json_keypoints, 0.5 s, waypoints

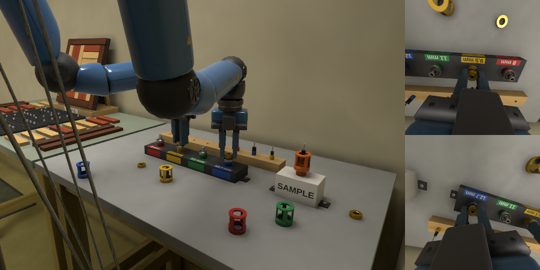R 469 -116 919, 0 0 -100, -48 88 0, 24. L 468 64 920, 0 0 -100, 12 99 0, 24. Base. Camera -167 -515 1203, 76 58 -30, 61 -79 0
{"right": {"points": [468.8, -116.6, 1038.9, 479.5, -135.5, 918.9, 458.5, -97.2, 918.9]}, "left": {"points": [468.2, 64.1, 1039.8, 470.8, 85.5, 919.7, 465.6, 42.0, 919.9]}, "base": [0.0, 0.0, 0.000]}

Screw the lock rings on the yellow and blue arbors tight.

{"right": {"points": [469.1, -116.5, 1036.8, 482.6, -142.4, 916.8, 455.8, -90.2, 916.8]}, "left": {"points": [468.8, 64.0, 1037.2, 473.1, 92.7, 917.2, 464.3, 34.6, 917.3]}, "base": [-0.1, 0.0, 0.000]}
